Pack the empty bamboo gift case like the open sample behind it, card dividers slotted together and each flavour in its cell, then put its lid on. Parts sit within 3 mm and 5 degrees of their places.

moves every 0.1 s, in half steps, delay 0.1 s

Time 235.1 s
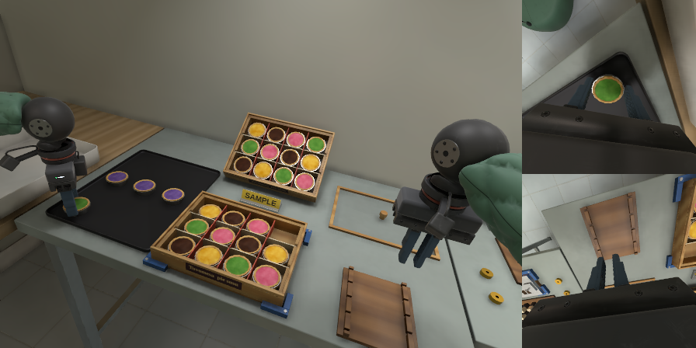C533 R576597340500600500405500532014e605577222 L401625390500600500456500590056e281554354

L522428495e525462506
L545424492
L577446490
L597478489
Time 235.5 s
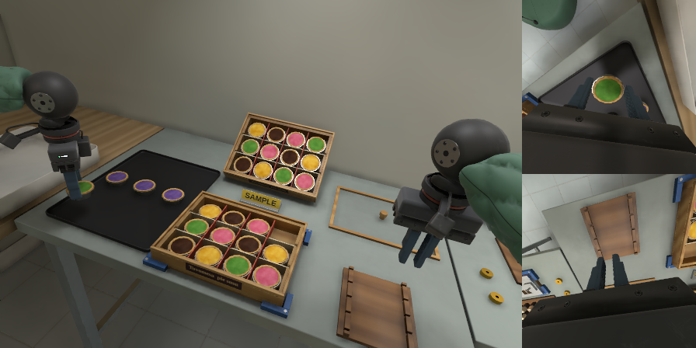C533 R576597340500600500405500532014e605577222 L408610389500600500456500590056e285546355

L604496489e599494544
L605498487e604492540
L607496486e604498537
L604496486e606500533
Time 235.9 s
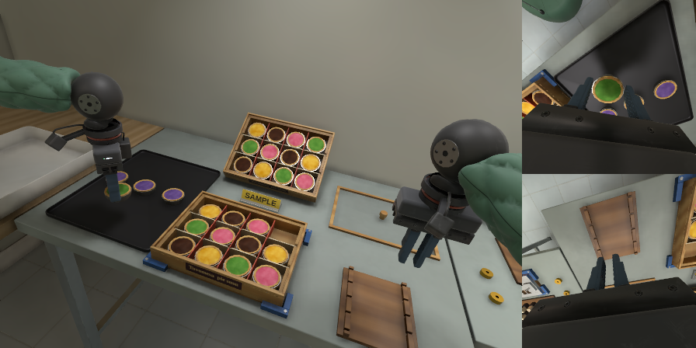C533 R576597340500600500405500532014e605577222 L431610387499600500456500590056e305543363

L607496486e611500529
L605496487e608502523
L607498486e610506519
L607496486e612506515
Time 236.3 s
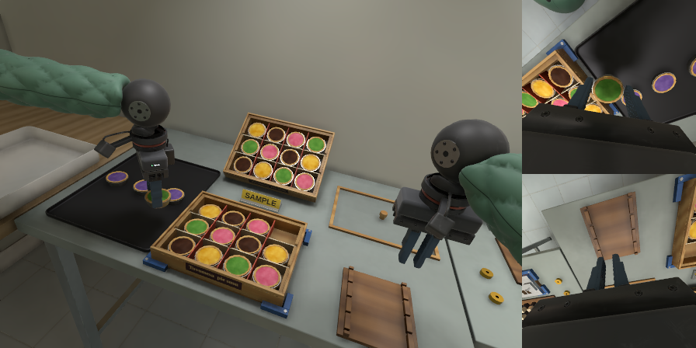C533 R576597340500600500405500532014e605577222 L455610385499600500456500590056e327542369

L605496487e611508511
L605496487e613510507
L605498487e612512502
L602496487e613510497
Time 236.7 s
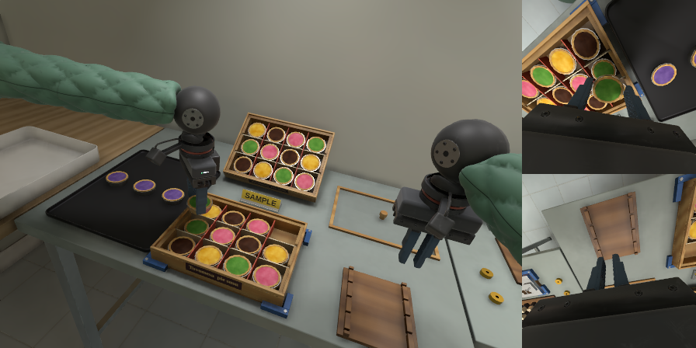C533 R576597340500600500405500532014e605577222 L478609382499600499456500590056e350542371

L607496486e616512492
L605496487e615516487
L607496486e617518483
L604498489e613520478
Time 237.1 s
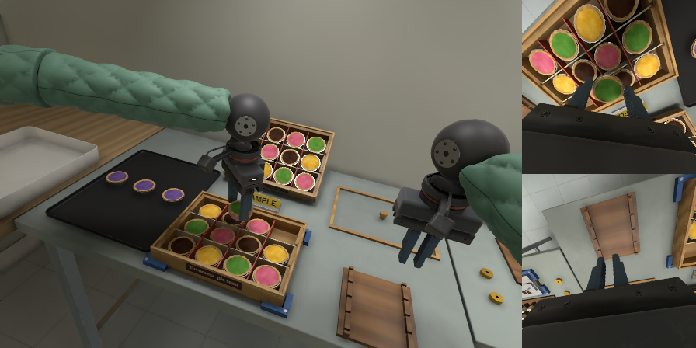C533 R576597340500600500405500532014e605577223 L501610380499600499456500590056e373544369

L602502487e614522473
L594510489e610528471
L565526492e576536480
L530542496e544536491
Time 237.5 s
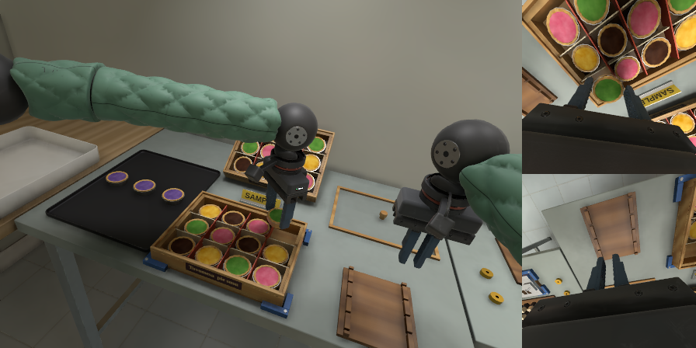C533 R576597340500600500405500532014e605577223 L523611378499600499456500590056e395546364

L507542499
L499528498
L497514497502502499500
L499502496
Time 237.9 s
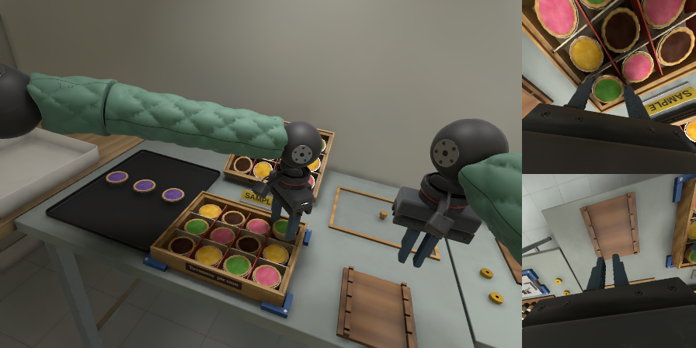C533 R576597340500600500405500532014e605577223 L525620378500600500456500590056e399551364

hold
hold
L497502500
L497508500
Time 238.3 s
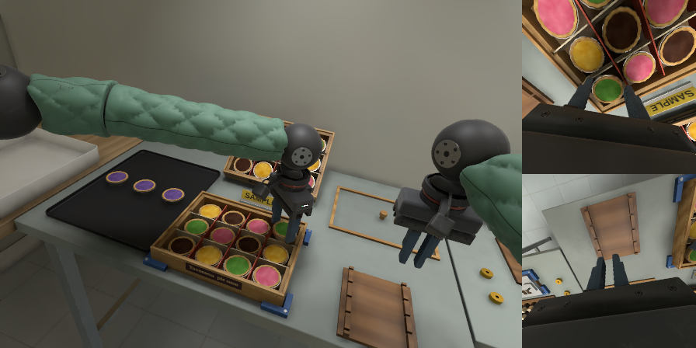C533 R576597340500600500405500532014e605577223 L525620378500600500457500590056e399552364

L499506498
L497500497
hold
hold
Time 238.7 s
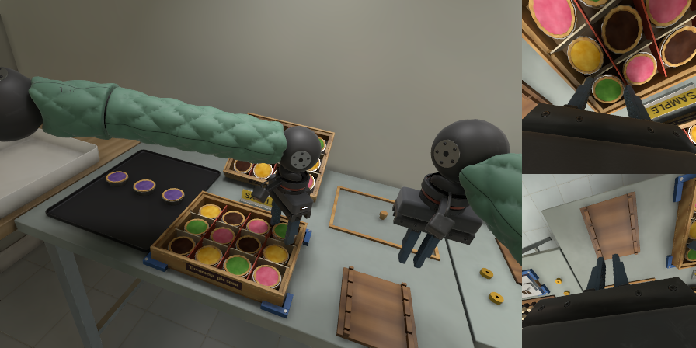C533 R576597340500600500405500532014e605577223 L525622378500600500457500590056e399553364

L499496498500500500504
hold
hold
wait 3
R507502525500508500500 L494466499
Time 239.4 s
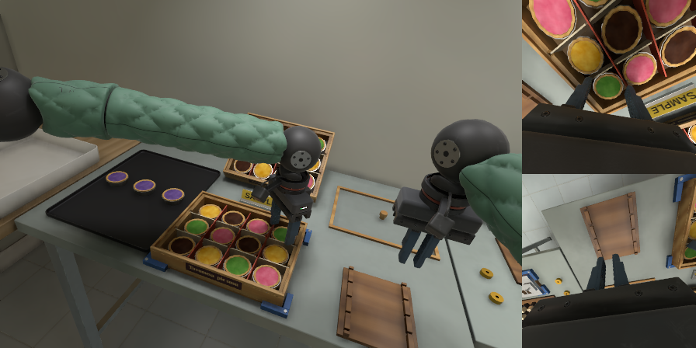C533 R576597340500600500405500532014e605577223 L525622378500600500457500590060e399553364

R517508556500516500500 L487438500
R524514581500522500500 L463424504e476468502
R529516594500526500526 L432428508e448460508
R530516599502526499500 L408448513e424472517
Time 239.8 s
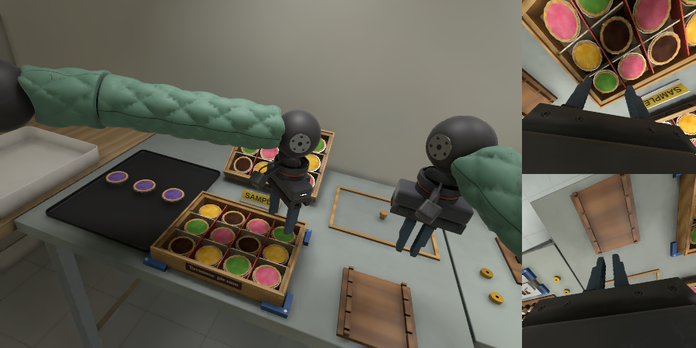C533 R579599351500600500409500542014e606576232 L521612378500600500457500590060e395548364

R530516601502526499500 L393474514e412490522
R532516600502528499500 L388486513e407498521
R534518601502528499500 L386488514e404500518
R534518601502526499500 L388488513e405498512
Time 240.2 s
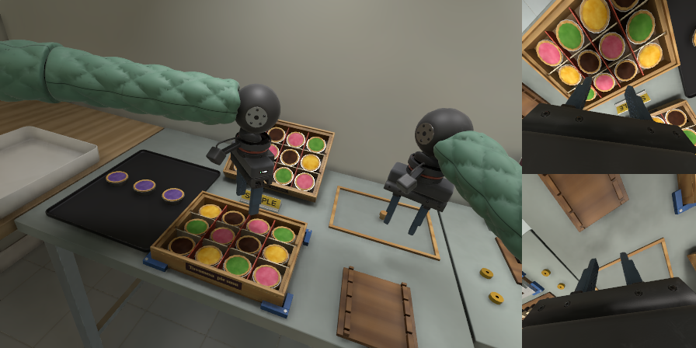C533 R586604373500600500419500559040e607576251 L500605382500600501457500590060e374541368

R534518603502528499500 L386486514e402500509
R532520600502528499500 L386486514e404504505
R530522592502526499500 L388488513e406504501
R526530574502522499500 L386488514e405504497
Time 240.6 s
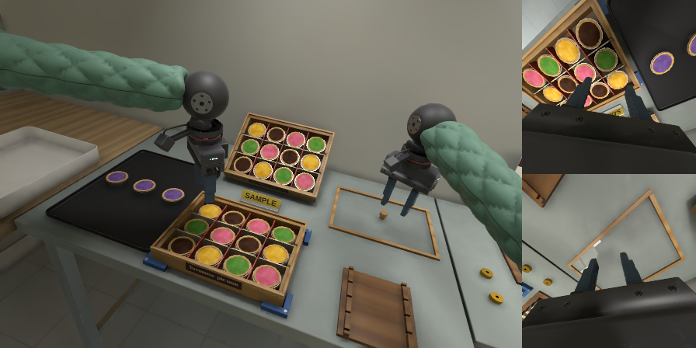C533 R594609395499600500433500574040e604577271 L477602385500600500457500590060e350539370

R517534553502518499500 L389486515e408506494
R510532528502512499500 L388486513e407508490
R503526510 L388486513e409506486
R500512500 L389486515e412510483
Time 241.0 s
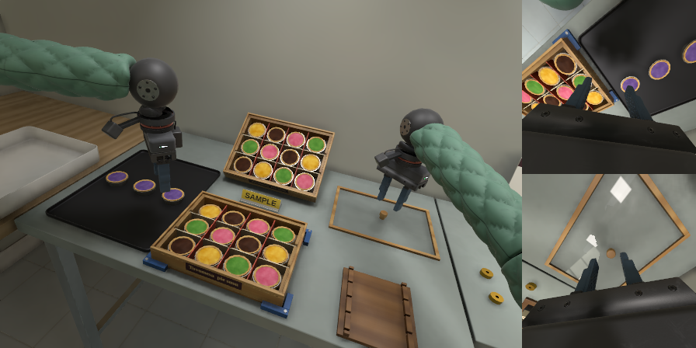C533 R598616407499600499444500583040e602579282 L452600389500600500457500590060e327539368

L392486515e415512481
R499496498 L403488513e425512480
L412490512e435510480
L434492507e455508485
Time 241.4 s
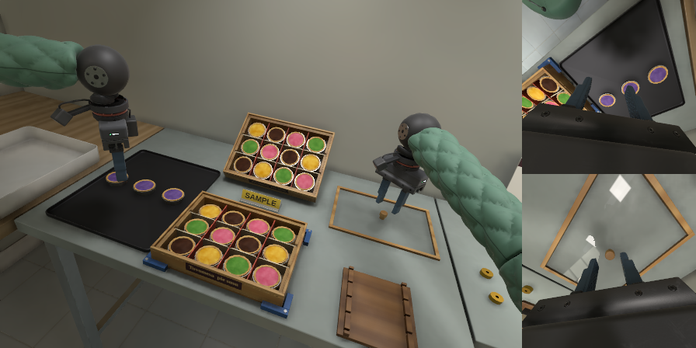C533 R598618408500600500444500583040e602579282 L429598392500600500457500590060e306540362

L454492503
L476494502
hold
hold
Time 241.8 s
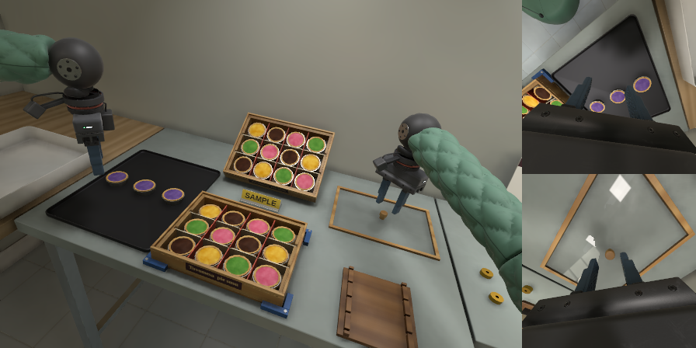C533 R598619408499600500444500583040e602579282 L419597393500600500457500590060e297540359

hold
R497518500
R497538503
R498542501
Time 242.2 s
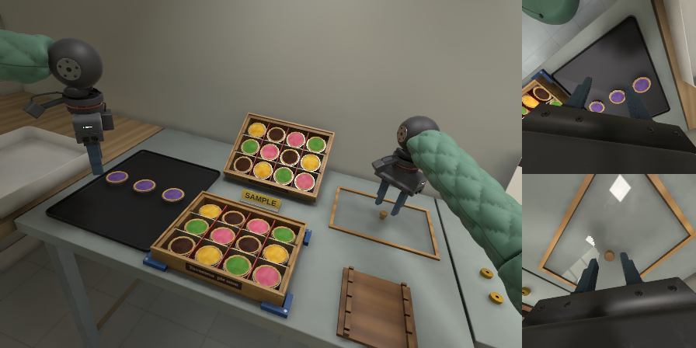C533 R598622408500600500444500583040e602579282 L419597393500600500457500590060e297540359

R500528500
R499512498
hold
R497496497
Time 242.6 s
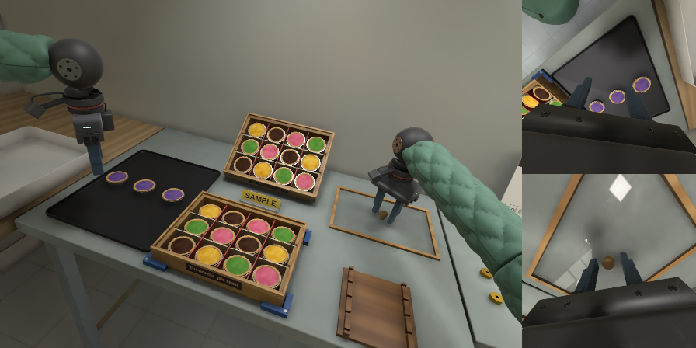C533 R598628408499600500444500583040e602581282 L419597394500600500457500590060e297540359

R497496497500500500460
hold
R499496498
hold
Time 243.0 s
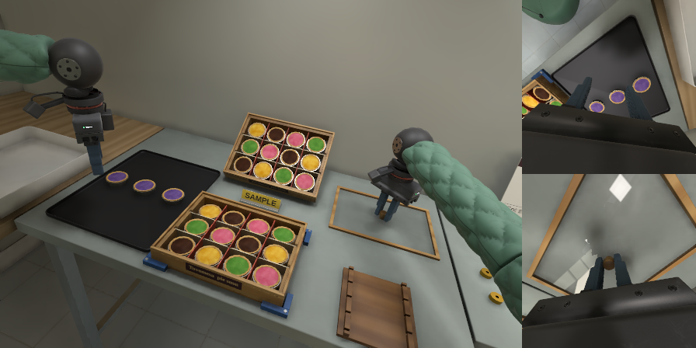C533 R598628408499600500444500583019e602581281 L419597394500600500457500590060e297540359

hold
hold
R499470498
R499440498
R496410498e495484522
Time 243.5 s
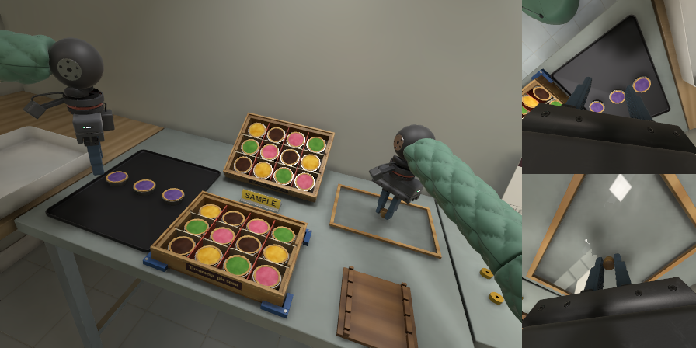C533 R598624408499600500444500583019e602580282 L419597394500600500457500590060e297540359

R492390493e492480525
R482384487e493482521
R468394477e494486512
R449416462
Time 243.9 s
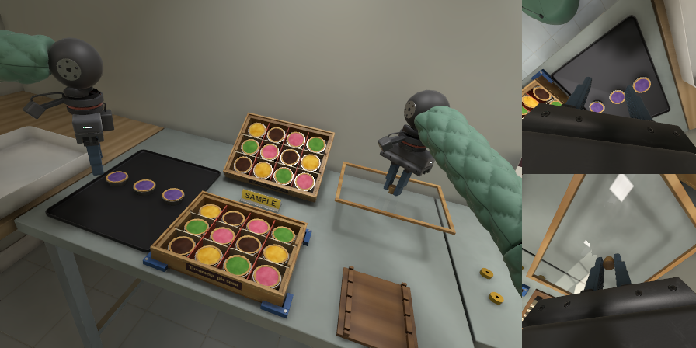C533 R596603407499600500444500583019e601576283 L419597393500600500457500590060e297540359

R429442447
R414470438
R405486433
R405496430
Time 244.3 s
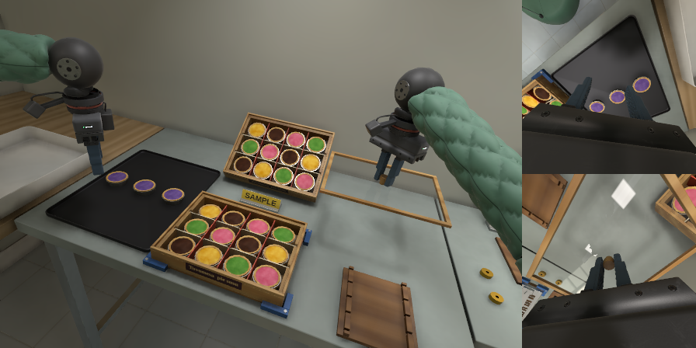C533 R580592395500600500444500583019e603575278 L419597393500600500457500590060e297540359

R404498431
R403498434
R400500436
R400502442
